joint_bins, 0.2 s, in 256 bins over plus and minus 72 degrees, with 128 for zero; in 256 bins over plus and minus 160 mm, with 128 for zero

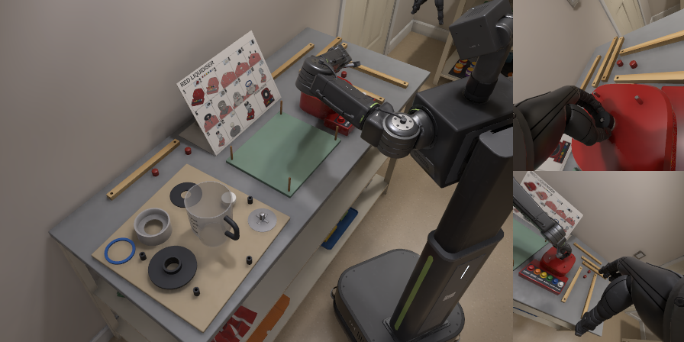R joints 146 52 -109 114 107 -72 41, 449 -155 1286, 0 0 -100, 94 35 0, 81, tips 13 -10 103, 18 89 104, 3 90 105, -11 90 102, -24 88 86. L joints 96 22 -115 79 64 -47 66, 644 68 959, -1 0 -100, -99 14 1, 22, tips 13 -22 104, 20 -58 106, 5 -56 105, -8 -34 52, -17 -33 47. Torso joints 763. Base. Camera -582 884 2051, 62 -26 -74, -40 -92 -1

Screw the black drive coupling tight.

128 129 128 129 128 128 128 255 128 128 128 128 128 128 128 128 128 128 128 128 128 128 128 123 132 135 120 161 138 62 24 128 130 128 128 127 128 128 127 128 128 128 127 128 128 127 130 128 128 128
